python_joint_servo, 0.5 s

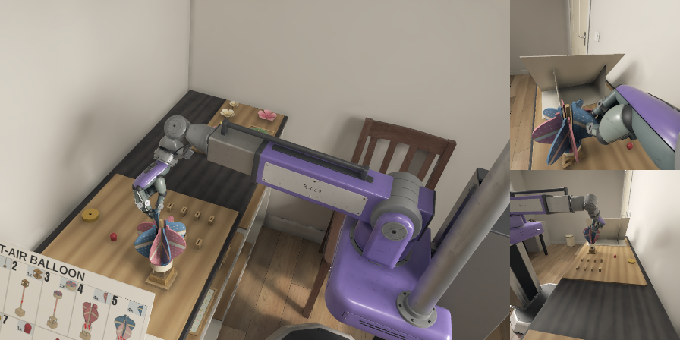R joints 2 90 111 47 -86 -43, 631 137 236, -37 34 -86, 66 75 1, 0, tips 15 41 122, 24 55 121, 6 54 123, -8 29 64, -17 31 56. Torso joints 700. Base. Camera 228 800 1026, 17 -76 -63, -94 -32 13
arm.servo_j([0.041, 1.572, 0.111, 0.817, -1.501, -0.743])
arm.gripper.move(0.000)
arm.move_thumb(0.015, 0.041, 0.122)
arm.move_index(0.024, 0.055, 0.121)
arm.move_middle(0.006, 0.054, 0.123)
arm.move_ring(-0.008, 0.029, 0.064)
arm.move_little(-0.017, 0.031, 0.056)
torso.move(0.700)
base.move(0.000, 0.000, 0.000)

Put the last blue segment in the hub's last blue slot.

arm.servo_j([0.043, 1.566, 0.110, 0.823, -1.498, -0.751])
arm.move_thumb(0.016, 0.053, 0.117)
arm.move_index(0.023, 0.051, 0.120)
arm.move_middle(0.005, 0.048, 0.120)
arm.move_ring(-0.009, 0.029, 0.063)
arm.move_little(-0.017, 0.031, 0.057)
